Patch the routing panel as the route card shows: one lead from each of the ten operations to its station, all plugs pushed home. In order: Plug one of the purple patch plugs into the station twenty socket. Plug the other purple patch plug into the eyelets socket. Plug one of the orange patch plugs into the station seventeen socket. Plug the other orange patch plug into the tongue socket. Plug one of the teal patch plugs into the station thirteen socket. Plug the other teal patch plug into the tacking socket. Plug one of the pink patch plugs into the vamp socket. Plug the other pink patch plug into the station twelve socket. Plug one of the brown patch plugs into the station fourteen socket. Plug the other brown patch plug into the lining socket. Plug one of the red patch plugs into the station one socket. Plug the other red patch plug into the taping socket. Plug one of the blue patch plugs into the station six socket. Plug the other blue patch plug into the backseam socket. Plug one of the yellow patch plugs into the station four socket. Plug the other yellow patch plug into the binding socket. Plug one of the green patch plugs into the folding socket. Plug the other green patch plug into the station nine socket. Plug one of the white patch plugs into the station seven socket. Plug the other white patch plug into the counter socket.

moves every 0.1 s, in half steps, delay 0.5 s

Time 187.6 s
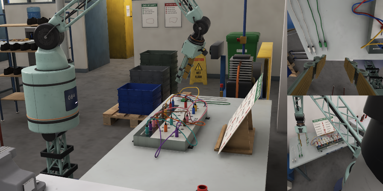C515 R554612763469589533444510418067e501446733

R508576514505490521500
R505578508503490520500
R503570503502492518500
R500554500501496513500
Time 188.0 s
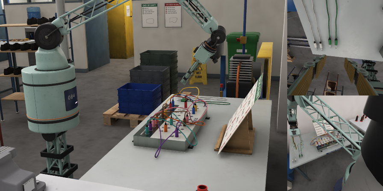C515 R562622779447579531457506410067e519479745

R500534500
R498516499502500501500
R500506500
hold
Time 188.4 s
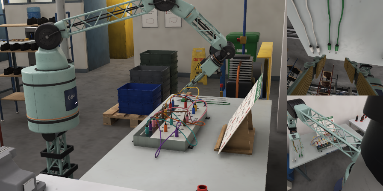C515 R564636781434570527463501407067e526501748

hold
R495512502504500512463
R492524505510500525460
R492528503508500524460
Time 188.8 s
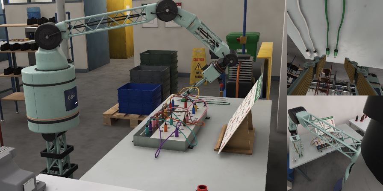C515 R564642781430567527464500407067e529514748

R493512502506500513462
R497500501
hold
hold
